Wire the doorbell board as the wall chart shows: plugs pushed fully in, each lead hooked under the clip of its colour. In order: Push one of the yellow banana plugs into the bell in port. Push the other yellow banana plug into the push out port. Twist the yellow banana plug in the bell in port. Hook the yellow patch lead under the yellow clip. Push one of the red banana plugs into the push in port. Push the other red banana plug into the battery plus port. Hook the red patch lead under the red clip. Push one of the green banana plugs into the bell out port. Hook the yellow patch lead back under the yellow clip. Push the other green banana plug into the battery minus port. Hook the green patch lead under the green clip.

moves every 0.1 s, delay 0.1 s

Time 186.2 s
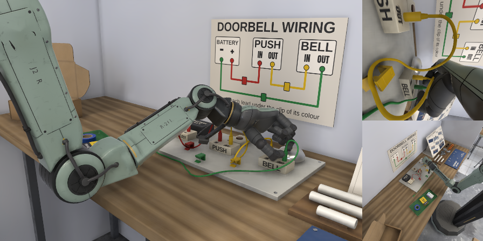C516 R566572439565558451567485572011t522535629i523578631m508553591r486548580e446561389

R494472506
R490472509m500500498
R493482506
hold
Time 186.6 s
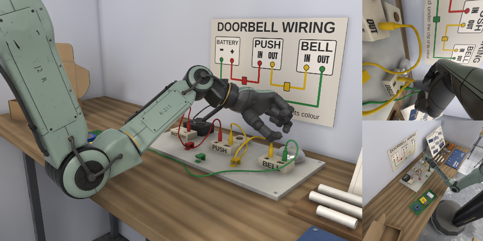C516 R563560442565558452567485572011t522535629i523577631m508553590r486548580e448560392

R500500500
hold
R498500499
R489499495498499502500
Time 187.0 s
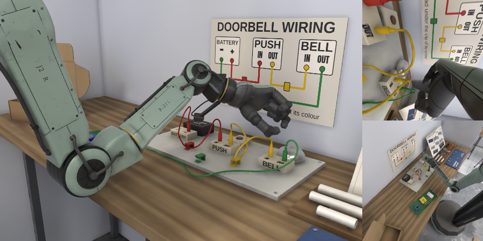C516 R563558442565558451567485572011t522535629i523577631m508553590r486548580e448560392

R479498491495498504500
R470498487493497506500
R463500487493497507500
R457504491496496507500
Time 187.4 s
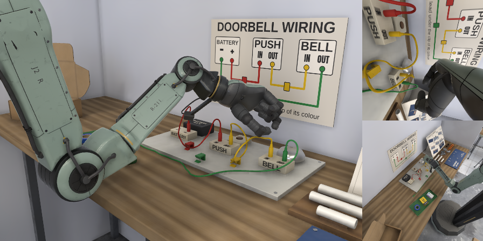C516 R552558438563559449565495576011t522535629i523577631m508553590r486548580e442562388

R456509496500495506500
R459515502502495505500
R465521508502496505500
R478526511502497504500
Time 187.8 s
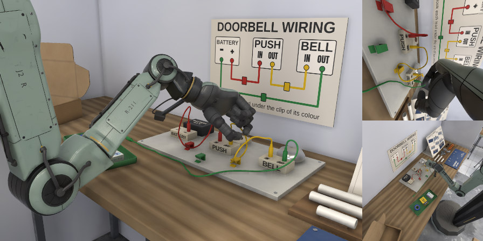C516 R536561437562563454560500580011t522535629i523577631m508553590r486548580e434563381

R492527511502498503500
R504522506
R509516501501500502500
R506508499501500501500
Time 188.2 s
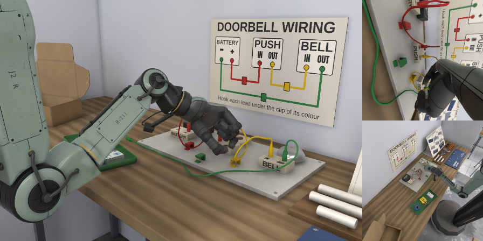C516 R531572441561566457557500582011t522535629i523577631m508553590r486548580e431563377

hold
hold
R500500500
R501501500t500501500i500498500
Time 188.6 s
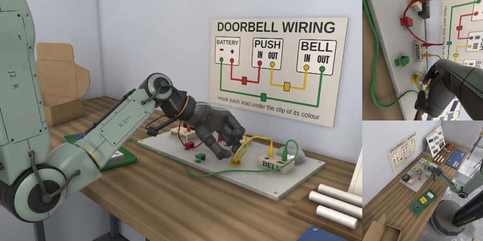C516 R532574441561567457557500582011t522535629i523577631m508553590r486548580e431563377

R503503498t500501499i500498499r500500499
R504505496t500504498i500496498m500499497r500500497
R505507496t500499500i500499500m500499500r501500500
R505506496t500501500i500498500m500500499r501500500
